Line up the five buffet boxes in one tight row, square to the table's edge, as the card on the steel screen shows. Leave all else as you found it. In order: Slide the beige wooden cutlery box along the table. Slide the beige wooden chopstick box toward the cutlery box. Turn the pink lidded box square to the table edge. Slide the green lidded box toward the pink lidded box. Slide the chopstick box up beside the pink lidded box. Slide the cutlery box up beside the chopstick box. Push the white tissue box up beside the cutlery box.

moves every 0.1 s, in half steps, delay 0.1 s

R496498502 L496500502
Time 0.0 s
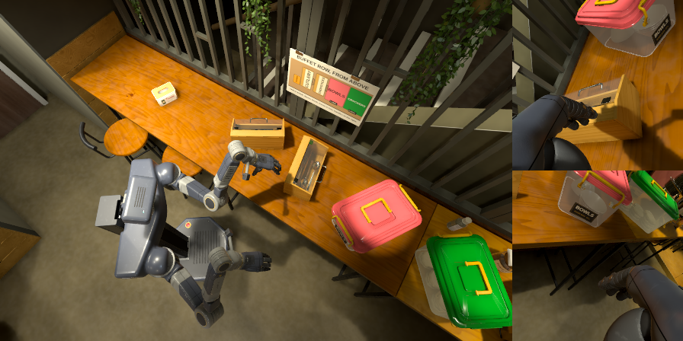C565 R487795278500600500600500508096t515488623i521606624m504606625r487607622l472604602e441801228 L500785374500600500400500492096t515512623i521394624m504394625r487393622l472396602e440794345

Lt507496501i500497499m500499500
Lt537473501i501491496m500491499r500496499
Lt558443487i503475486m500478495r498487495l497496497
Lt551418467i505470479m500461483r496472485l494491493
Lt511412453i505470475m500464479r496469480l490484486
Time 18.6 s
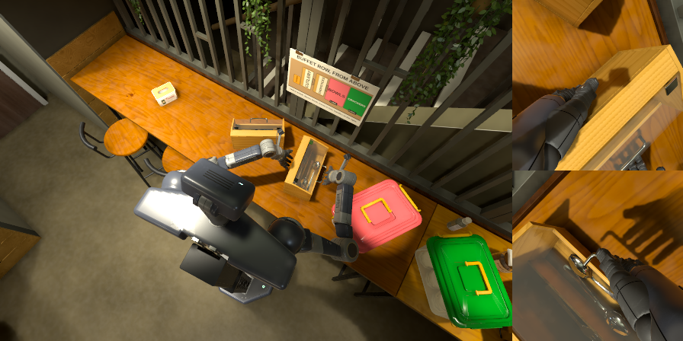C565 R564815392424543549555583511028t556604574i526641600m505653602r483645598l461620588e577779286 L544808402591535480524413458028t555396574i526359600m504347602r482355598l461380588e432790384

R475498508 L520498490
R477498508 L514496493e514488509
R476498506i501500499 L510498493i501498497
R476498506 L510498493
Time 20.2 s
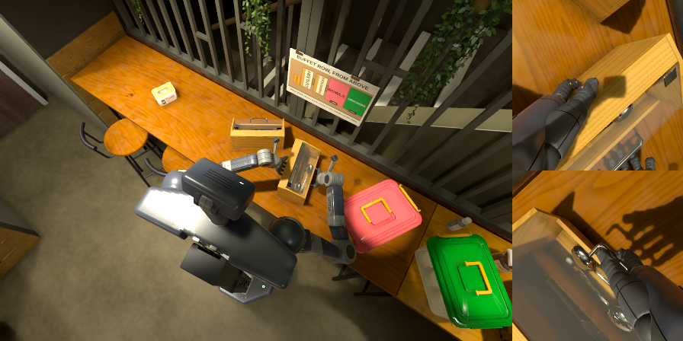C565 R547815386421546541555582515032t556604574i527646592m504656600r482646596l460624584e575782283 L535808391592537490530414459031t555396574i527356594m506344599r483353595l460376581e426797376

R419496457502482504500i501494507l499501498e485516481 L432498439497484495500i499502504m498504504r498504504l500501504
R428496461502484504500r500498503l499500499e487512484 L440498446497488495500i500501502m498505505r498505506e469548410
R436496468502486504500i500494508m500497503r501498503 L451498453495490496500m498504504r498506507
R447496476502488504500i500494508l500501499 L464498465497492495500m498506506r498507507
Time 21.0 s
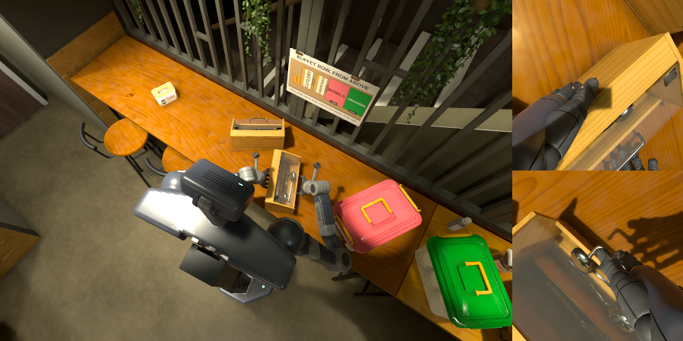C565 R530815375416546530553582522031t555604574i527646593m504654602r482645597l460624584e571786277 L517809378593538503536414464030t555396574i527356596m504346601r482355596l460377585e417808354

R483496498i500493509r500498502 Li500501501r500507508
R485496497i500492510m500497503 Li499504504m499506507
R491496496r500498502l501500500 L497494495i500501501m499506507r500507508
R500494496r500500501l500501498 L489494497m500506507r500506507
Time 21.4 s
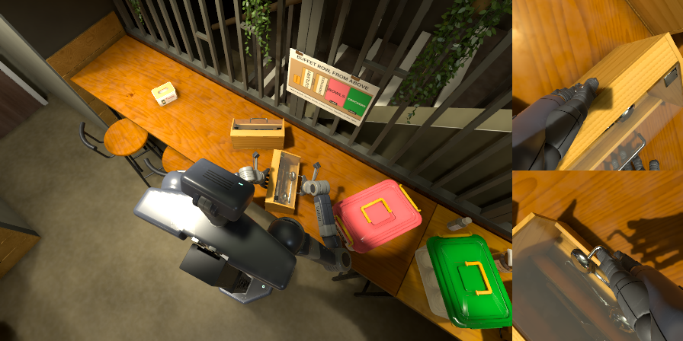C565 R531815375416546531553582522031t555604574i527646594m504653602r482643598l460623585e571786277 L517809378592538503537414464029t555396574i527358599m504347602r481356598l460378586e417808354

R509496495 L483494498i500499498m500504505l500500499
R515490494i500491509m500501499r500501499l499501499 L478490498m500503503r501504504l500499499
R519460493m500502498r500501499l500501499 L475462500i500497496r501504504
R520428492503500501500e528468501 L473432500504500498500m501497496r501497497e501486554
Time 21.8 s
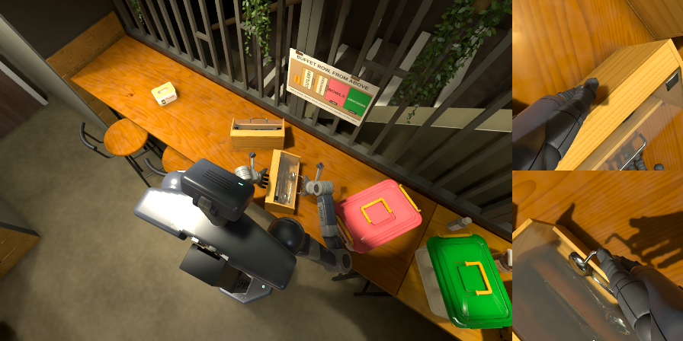C565 R534813374415544530551583523027t555604574i527639602m504652604r482644599l460623586e571785276 L513807378593536502534413465026t555396574i526360601m503352608r482361604l460377585e415809348

R511408490508500498500i500501499r500501499l500501498e528466497 L479416495510500497500m501495495r500494494e513478581
R500400491516498496500i500506494e521472496 L486416491514500497500m501495495e525472582
R491402505521498498500i500507493e517478507 L481422503519498497500r500497496l500500499e520474564
R486412525522498500500i500505494l500501499 L467432524522498495500e502478539
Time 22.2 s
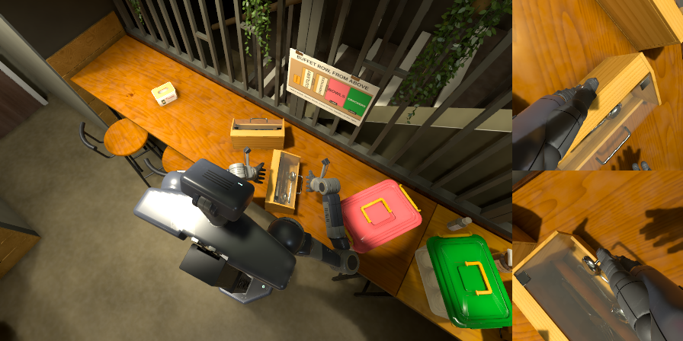C565 R536793373416543533553580530028t555604574i527640601m504653602r482645598l460622586e576779275 L510789378594534505533416457028t555396574i526359600m504347602r482356599l460377585e418805362

R479440554518496500500 L452454550519498497500l500500499e477492512
R475466578514496502500l499502498 L441474573512496498500e459502490
R475484590510496502500l499502498 L436490585508494498500l500500501e453508475
R474494593508498503500 L435498588508494498500e457508470
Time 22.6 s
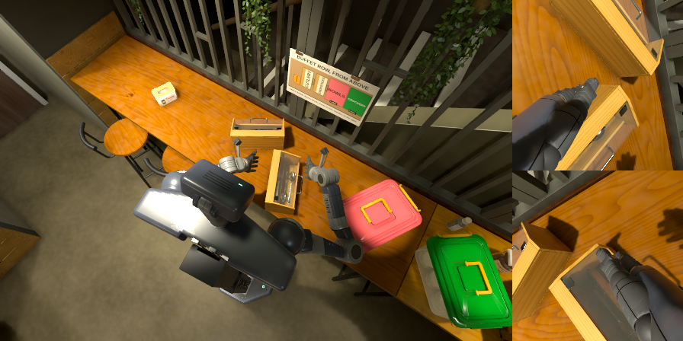C565 R532782389415538535551575541029t555604574i527643597m504653602r482645598l460623585e581774290 L498781393594531512533421448028t555396574i526359600m504347602r482355597l460377584e412803364

R475498590508498503500 L436500585506494499500
R478498588506498503500l500499500 L439500582506494499500
R480498587505498502500l500499501 L439500582507494501500l500500499
R478500588507496501500e486482577 L440500583507494501500l500500499e471492501
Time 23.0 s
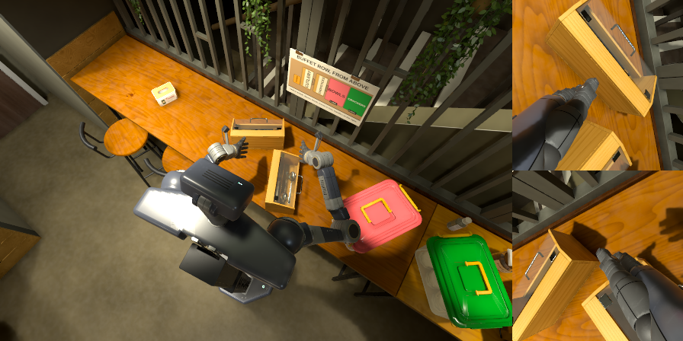C565 R527781409413535535549574546029t555604574i527643597m504653602r482645598l460623584e579772308 L485781412594530517535424446029t555396574i526359600m504347602r482355597l460377586e405804360

R477500589508496503500e481480575 L439500586506494499500
R477500589506498503500 L439502586504494500500
R478500588505498502500 L438500584504494500500
R479500590505498502500 L439500582506494499500l500500501
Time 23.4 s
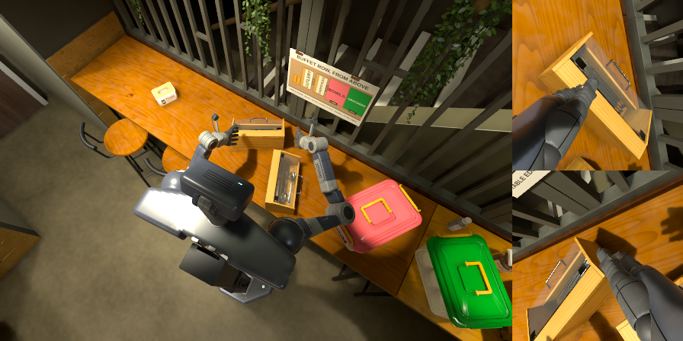C565 R522781429411532533545573551029t555604574i527643597m504653602r482645598l460623585e574768324 L472781431593529522537426444029t555396574i526359600m504347602r482355597l460377585e400802362

R481500589505498502500 L439500582506494499500
R481500584505498502500 L441500581507494501500e474480525
R484498569505500502500 L453498565505494502500e478480523
R489498548505500502500 L467500544503496501500l500499499e488486515
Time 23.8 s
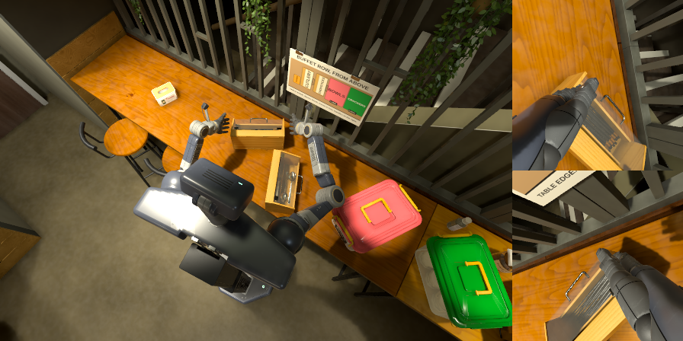C565 R518781446410529532543572554029t555604574i527643597m504653602r482645598l460623585e566764336 L461781448592528526539428442029t555396574i526359600m504347602r482355597l460377585e396799365

R498500522 L483498520502498499500e496492509
hold
Ll500499499
hold
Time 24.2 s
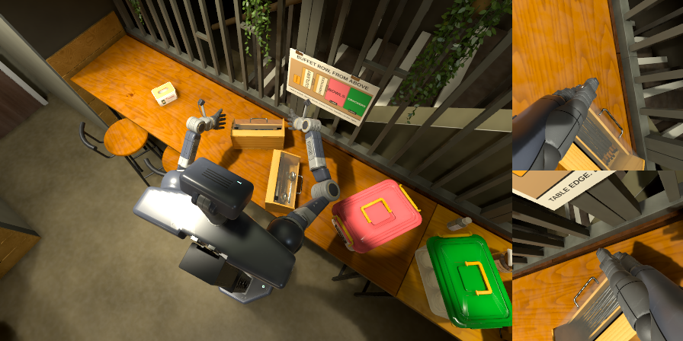C565 R517781451410528533542571556029t555604574i527643597m504653602r482645598l460623585e562762341 L457781452592528528539428442029t555396574i526359600m504347602r482355597l460376584e394797367

hold
hold
L502500499
R502500499 L504500500
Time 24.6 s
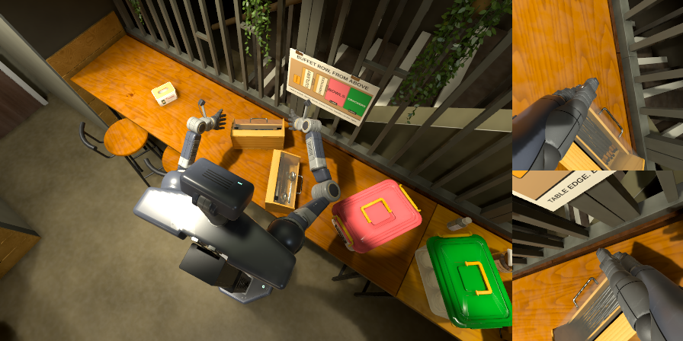C565 R517781451410528533543571556029t555604574i527643597m504653602r482645598l460623585e562762341 L457781452592528528539428442029t555396574i526359600m504347602r482355597l460376584e395797367

L504500498
hold
hold
hold
R500518496 L501518497
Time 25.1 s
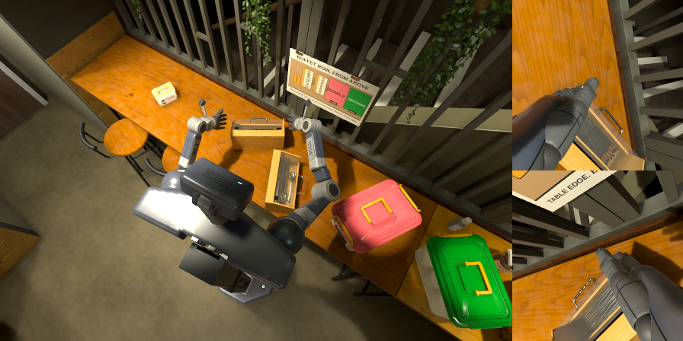C565 R517781451410528533543571556029t555604574i527643597m504653602r482645598l460623585e562762341 L458782452592528528539428442029t555396574i526359600m504347602r482355597l460376584e395797367

R500540496 L503540496
R502564495e491524496 L504562495
R502578495 L504578495
R499588494 L506586495
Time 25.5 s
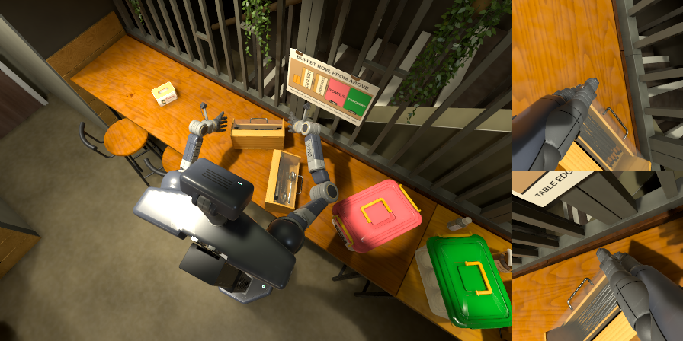C565 R517792451410528533543571556029t556604574i527643597m504653602r482645598l460623585e560768340 L458792452592528528539428442029t555396574i526359600m504347602r482355597l460376584e399803359

R495586494 L509584495501500502500e520520460
R493568495 L507568496
R489548497500500500500 L507548496
R483524498 L514524497
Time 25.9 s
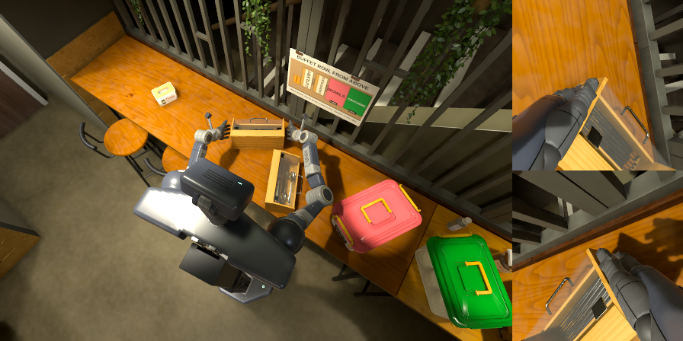C565 R516807450410528533542571556029t556604574i527643597m504653602r482645598l460623585e557773339 L460807452592528527539429442029t555396574i526359600m504347602r482355597l460376584e402806353

R476506497 L523508497
R478498496 L525498496
R482498496 L521496496
R485498497 L516496496
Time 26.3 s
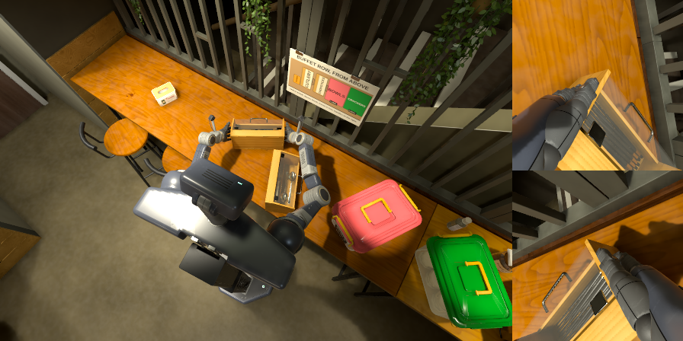C565 R512811451410528533543571556030t556604574i527643597m504654602r482646597l460623585e555775339 L464811452592528528540429442029t555396574i526358599m504346602r482355597l460376584e403806352

R485498497i500500501r500499501 L516498496i501499498m500501501
R486498498l501499501
Li501500499m500502503r500502503l500501501
R489496497m500497503r500497503l501498503 Li501504503m500503503r500503504
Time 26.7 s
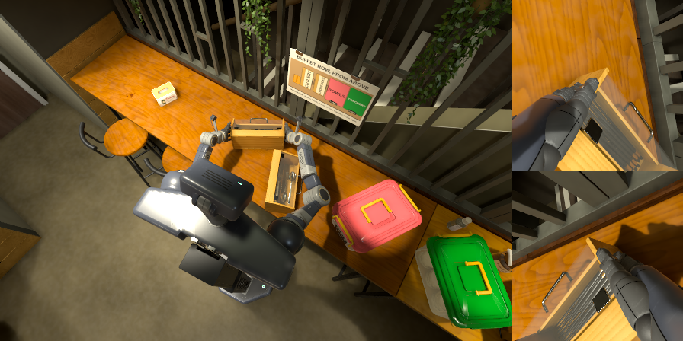C565 R511811451411530534544571555031t556604574i527645596m504655600r482647595l460624583e554775340 L465811452591530529541429443031t555396574i526356597m504345600r482353595l460375583e404806353

Ri499497503r500496504 Li501501499m500503503
Rm500496504l501497503 Li501504502m500503503r500502503l499501501
R491496496l500499502 L515496494i501500497m500503503r500502503l499502501
R499496489498500505500i500499501m500497504r500497504 L523496492500506496500i501500497r501504504
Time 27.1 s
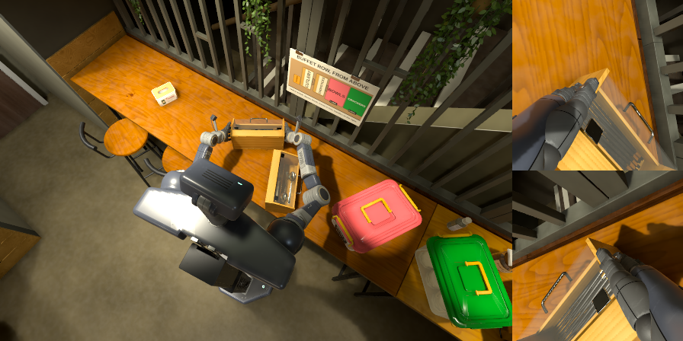C565 R511811451411530534545571555030t555604574i527644596m504654600r482646595l460624584e554775340 L465811452591530529542429443030t555396574i526356597m504346600r482353596l460376584e404806353

R513494482496504505500i500499501m500496504r500497504l500498503e515498490 L536496490500510496500i501499497m500504504r501505506l500503503
R534494473493508504500m499496505e527496482 L556496486500516496500i501500500m500504504r501505505l500504504
R550494467491512505500r499496505l501496503 L573496484501520493500i500499500l501504505
R567492460488516506500l501495505 L591496484501522493500m500504505r501505505
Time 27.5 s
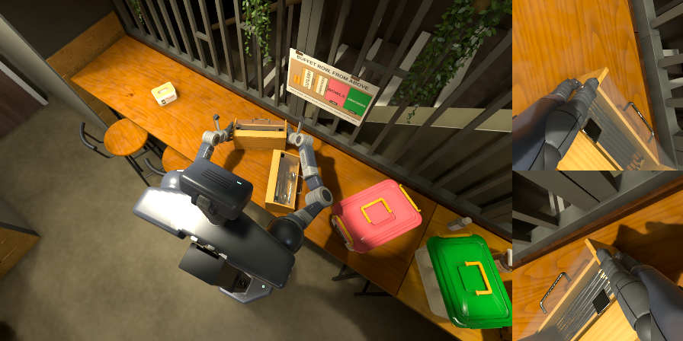C565 R516811449412531537547572551030t555604574i527643597m505654601r483646596l460623585e558775337 L469811452592531525540430441031t555396574i528356593m504345599r482353595l460376583e404805355

R578492455484518508500l501496503 L603496482499524494500i499500502m500502504r501505506l501504505e504480550
R581492453484518508500l500498501 L610496481499526494500i499502504m500503504l500503503e508476559
R581492456484518508500 L611496480499526494500i499502503m500505506r500506506l500503504e519476558
R582492457485520510500r500497503l500500501 L611496480499526494500m500506506r500506507e528476558
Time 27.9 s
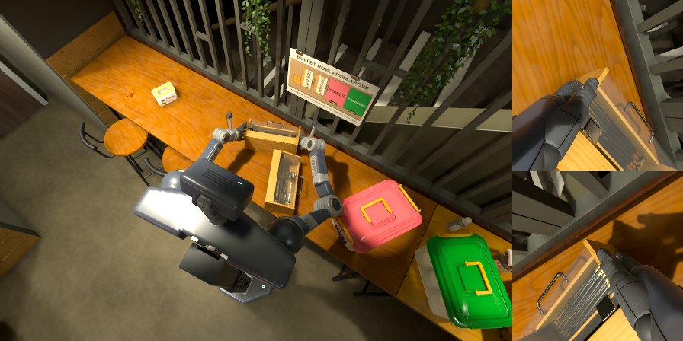C565 R534810441418534546552577536029t555604574i527643597m505653602r482645597l460622586e567775328 L488811449595531510530430436031t555396574i527355595m504345600r482353595l460376584e405802365

R582492457485520510500l500501500 L612496477499526494500r501507507e534472557
R582494457485518510500 L612496477499526494500m500506506r501506507e540470556
R582494457488518511500m498496504r500496504l501498502 L614496477499526494500i500501502r501506507l501503504e548468554
R581494456489520513500 L613496475499526494500m500505506e555466550
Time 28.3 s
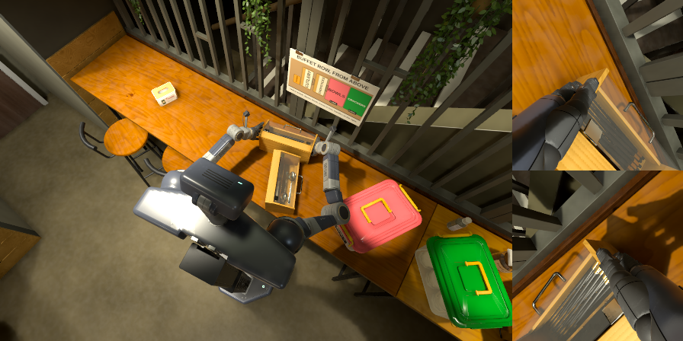C565 R556809431425537555554583517030t555604574i527644597m505654601r482646597l460623585e574773318 L512811446595531492517430431030t555396574i527356596m504346601r482355597l460377585e413794379

R578494450487522514500r500496505 L611496471499526494500r501506507l501503503
R572494444487524514500m498496505e519494463 L609496466496530493500i500500499l501504504
R566494436490526514500e519498454 L606494461496532493500i500501500m500505506
R553496429490528516500r501496504e514506445 L599494455496534493500i500500499r500505505l500502502
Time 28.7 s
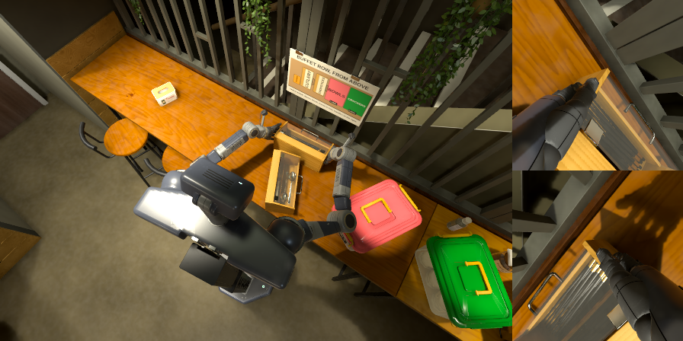C565 R573809422433539563551586501030t555604574i527644597m505654601r482646597l461622586e578772311 L530811442592531477506430429030t555396574i527356597m505347602r483355598l460378586e423788386

R542496424490530516500m497496505r501495505l500498502 L588496452496536493500i500500501m500505505
R524496433494528514500m497496504 L571496454497534495500m500505506
R512496444497524511500m497497503l499499501 L555494458495528496500i500500501m500505505r500506505
R499496460498518510500m498496504 L538494464495522494500i500500499m499504504
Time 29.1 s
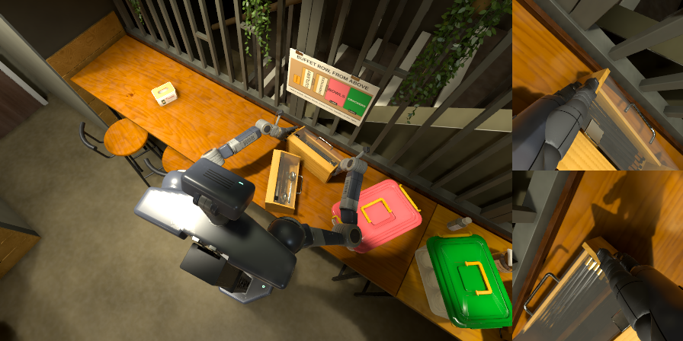C565 R586808405446540574542589482030t555604574i527644597m504654601r483645597l461622586e580774295 L548811434583532455489430430030t555396574i527356597m505346602r483355597l460377585e439780391

R495496473500512509500m498495505l500500501 L527494470495518494500i500499498m499505505
R490496489502506508500m499495505 L515494476m499504504
Rr500495505 Li500499499m500503503r500504505l500501501
Rm499495506 Li500499498m500503503
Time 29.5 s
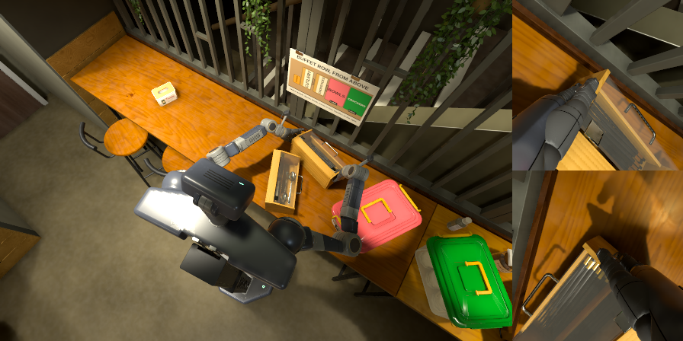C565 R588808400452541577538589477030t555604574i527644596m504654601r483645597l460623586e580776291 L552811432580531448483430431029t555396574i527357598m504348603r482356598l460378586e442778391

Rm499494506l501498502 Lm500503502
R488496504i499498502 Li500498497m500503502r500505506
R493496499m499494506r499495506 L500496491i500499498m500503502r500505505
R498494492m499494506l500500499 L494496497m500502500r500504505l500500501
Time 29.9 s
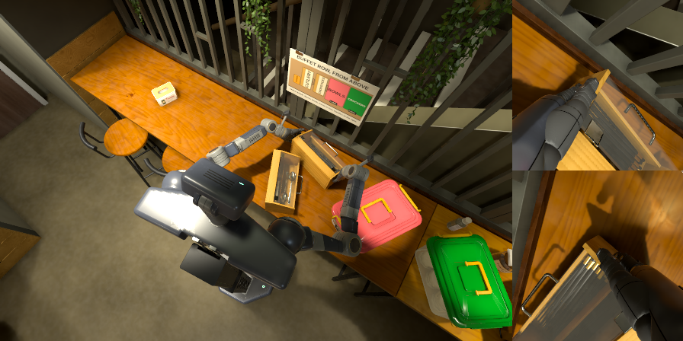C565 R588809399451541577538589476030t555604574i527644596m504654601r483645597l460622586e580776291 L552811432580531448483430431029t555396574i526358598m504347603r482356598l460378586e442778391

R502494487i500499502m499494507 L490496503i501497497m500501499
R507494483i500500501m500495506r500497503 L485492510m500500497r500503503l500499499
R511480478i501501499r500498502l500501499e507490487 L482478516i501496495m500498497r500501501
R510458477502500499500m501502498r500503497 L481456519i500499499r500499499
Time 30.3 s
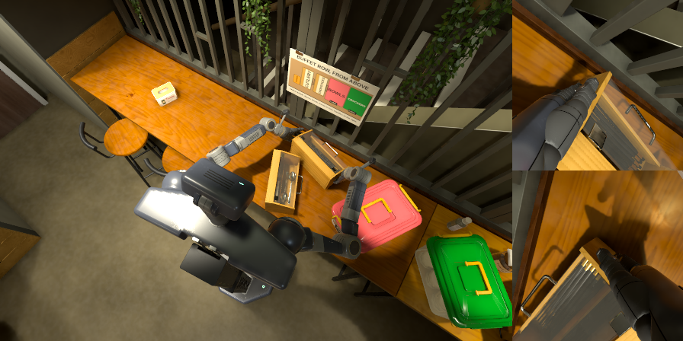C565 R590808396451539578536591478026t555604574i526643598m503648608r482640602l460622586e580776288 L550810434579529446481429433029t555396574i527356596m504349603r483360603l460378587e442777392

R498424479509500486500m501505494r500504495 L485420510m500498500r500496496l500501500
R476396483517500476500m501505494 L490390503i499500500r500497496l500501500e490460528
R443398489521500467500 L471388506501502502500l499498497e482456530
R415416502522500464500 L449406515502502504500i500500499r500499498l499496495e474462527
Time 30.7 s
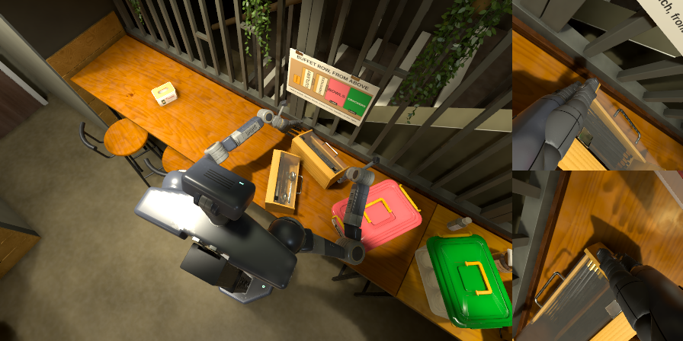C565 R588790393456538581548587485029t555604574i527643597m504652603r482644598l460622585e581772282 L548792436579529446480429433031t555396574i527355595m504346602r483356599l461382591e439770397

R393444524516500474500m500501499 L427436525504500507500r500499499e462474522
R383466543505502484500 L411462533505500509500e455482517
R381480553497502490500 L405480538503502510500i500499498e453486513
R383488557495502494500 L405486538503502510500i500499498
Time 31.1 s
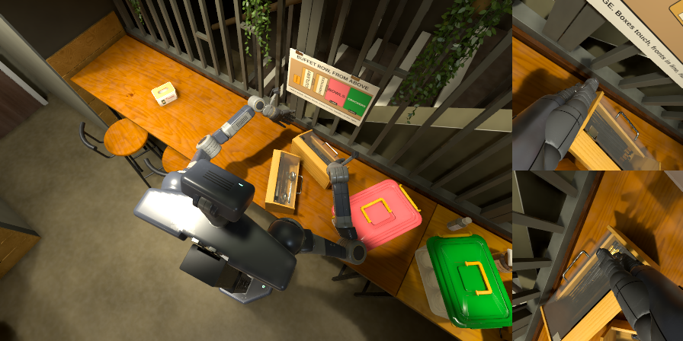C565 R569780397463538585562578492029t556604574i527643597m504653602r482644597l460622585e582771287 L534781441578534447484429431030t555396574i527357598m504346602r482355597l460380589e431767400

R384490554495502494500 L404488537505502509500i500499498
R383488552495502494500e459504630 L402486533505502509500
R385488551493504495500e428526635 L401488531506502511500
R383492552493504495500e420512628 L402488533506502511500
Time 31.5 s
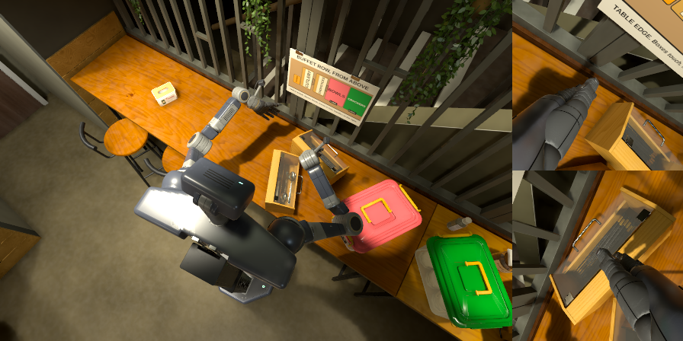C565 R544778410466544583566574487030t555604574i527643597m504653601r482644597l460622585e579768313 L513778450575541448489430429029t555396574i526359600m504346602r482355597l460380588e421765402

R381492553493502495500e428480617 L403490535504502512500
R382490555493502495500e423468608 L403490535503500510500
R384490554493502495500e401482599 L405490534505500509500
R385490551493502495500e383492586 L405488534506502511500
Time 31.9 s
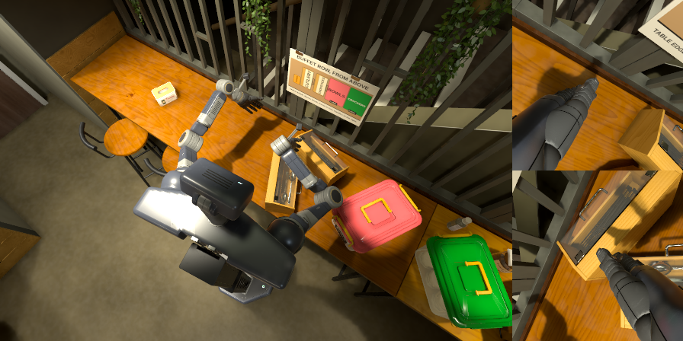C565 R516776424471551581568570480030t555604574i527643597m504653601r482644597l460622585e557765344 L489776459570549449494432427029t555396574i526359600m504346602r482355597l460380588e409759403

R384490549493502495500e376488574 L407488533504502512500
R388490549495502494500e379478558 L408488532504502512500
R408492539495502496500e400474541 L425492525505500509500
R434494525e430476525 L449492515504500507500
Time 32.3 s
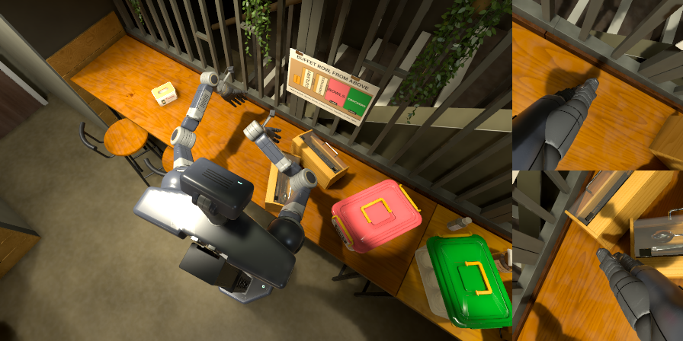C565 R492775435475557578571566475030t556604574i527643597m504653601r482644597l460622585e532761357 L469775468566556450499434425029t555396574i526359600m504346602r482355597l460380588e404753404

R470496511500500500500e465488511 L478496505
R496496500 L496496497
hold
L504498495
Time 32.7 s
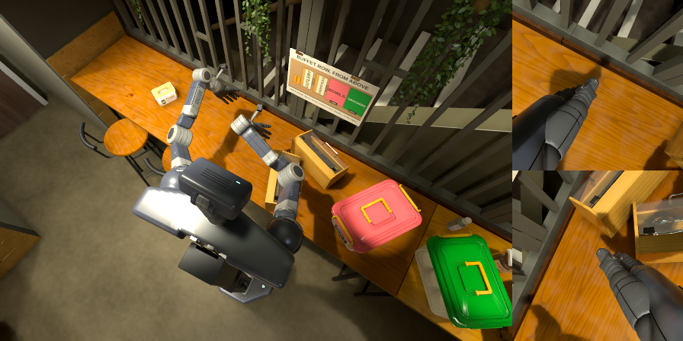C565 R485774438476558578571565474030t556604574i527643597m504653601r482644597l460622585e527760358 L463774469564558450500435424029t555396574i526359600m504346602r482355597l460380588e403752404

hold
hold
R498498496 L497498495
R500498496
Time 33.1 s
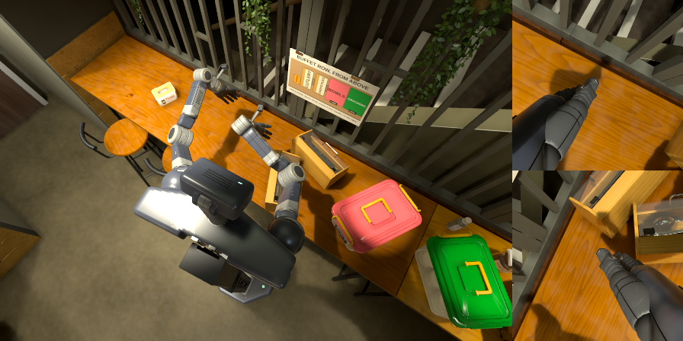C565 R485774438475558578571565474030t556604574i527643597m504653601r482644597l460622585e527760358 L464774469564558450500435424029t555396574i526359600m504346602r482355597l460380588e403752404

hold
hold
hold
hold
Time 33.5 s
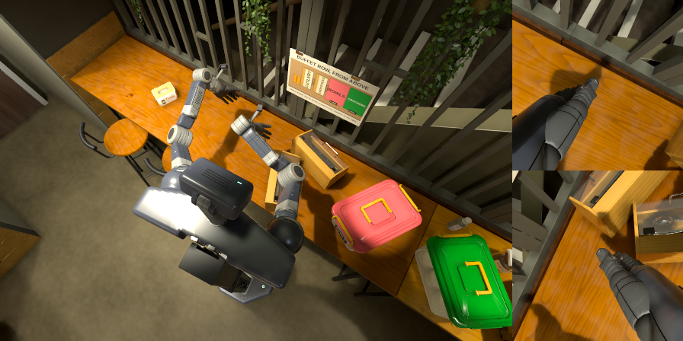C565 R485774438475558578571565474030t556604574i527643597m504653601r482644597l460622585e527760358 L464774469564558450500435424029t555396574i526359600m504346602r482355597l460380588e403752404

B500499500
B498494499
B496488498
R505496493500500500500 B494481497
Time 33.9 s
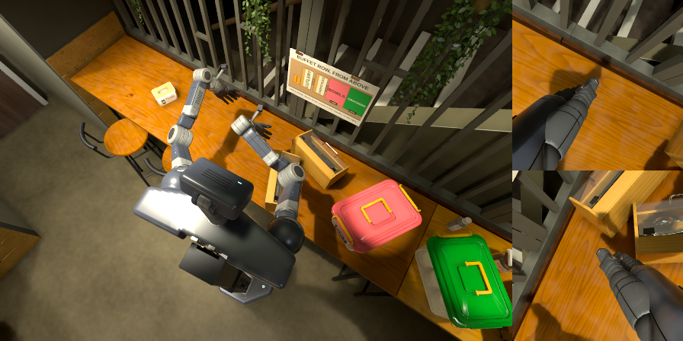C565 R486774438476558578571565474030t556604574i527643597m504653601r482644597l460622585e528760358 L464774469564558450500435424029t555396574i526359600m504346602r482355597l460380588e404752403

B493475497
B491469496
B489464495
B488458494
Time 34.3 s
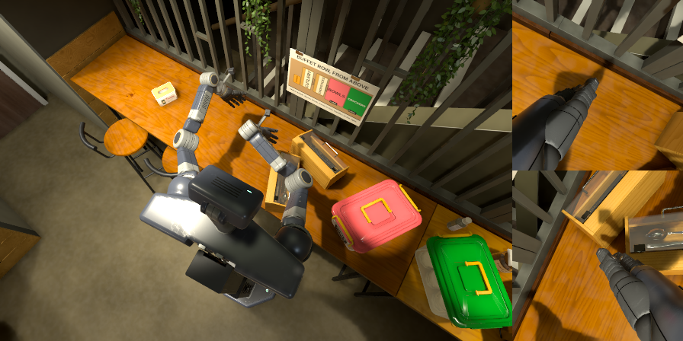C565 R497774429477558578571565473030t556604574i527643597m504653601r482644597l460622585e540760347 L476774460564558449499435424029t555396574i526359600m504346602r482355597l460380588e416752394

B486453493
B485449492
B483445492
B482441492
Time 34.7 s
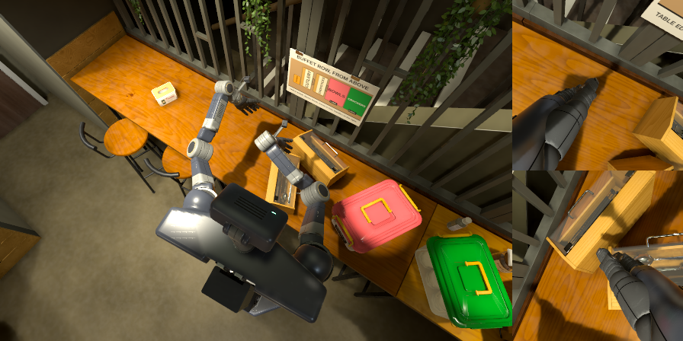C565 R514774416478558578571565471030t556604574i527643597m504653601r482644597l460622585e554760334 L493774448563558448498435424029t555396574i526359600m504346602r482355597l460380588e431752384

B481438491
B481436490
B480433490
B479431490
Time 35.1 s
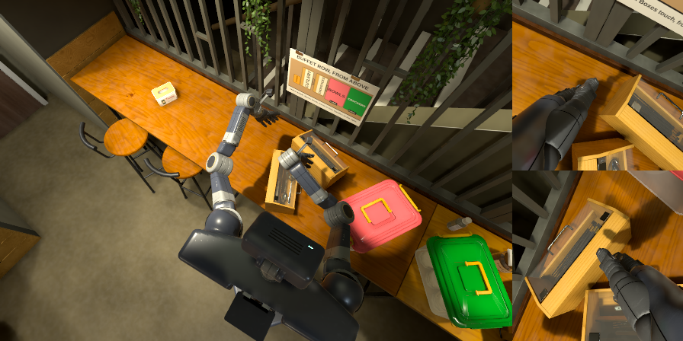C565 R538774395480558579570565470030t556604574i527643597m504653601r482644597l460622585e575760313 L518774427561558447496435424029t555396574i526359600m504346602r482355597l460380588e454752366

B479431490
B479431490
B479431490
B479431491
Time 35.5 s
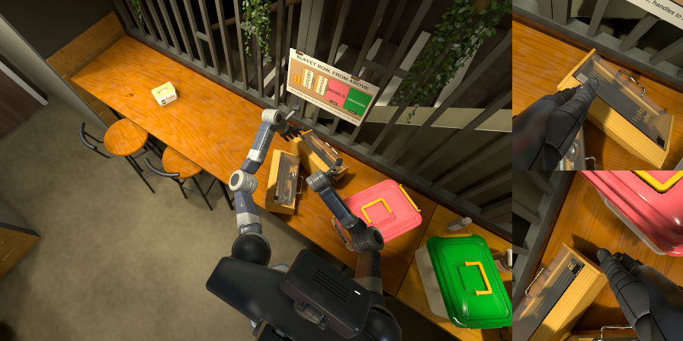C565 R568774368483558580569565467030t556604574i527643597m504653601r482644597l460622585e605760282 L549774401559558445493435424029t555396574i526359600m504346602r482355597l460380588e486752339

B480433491
B480435491
B481437490
B482440491
